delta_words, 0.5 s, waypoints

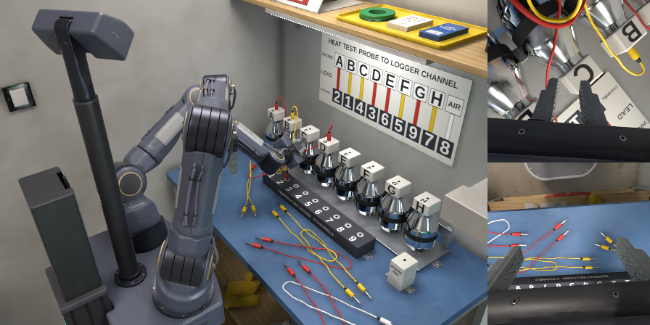R -95 684 1092, 0 100 0, -55 0 83, 110. L 167 848 1437, 51 23 83, -50 -70 51, 25. Base. Camera 1030, -3 54 84, 100 5 0

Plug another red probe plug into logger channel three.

R right 0 tipaway 0 L left 43 down 31 away 44 tipaway 8 cw 6 tipleft 33 B500500500
